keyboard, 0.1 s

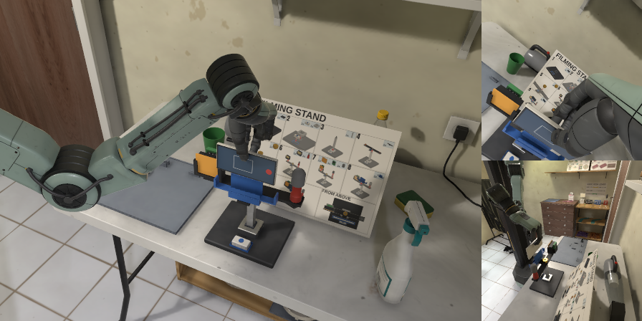R 21 540 724, 0 100 0, 39 0 92, 3, tips 19 43 148, 31 65 150, 7 65 150, -13 52 67. Camera 862, 1 62 79, 100 -2 0

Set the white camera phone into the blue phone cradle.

> f3 l1 x2
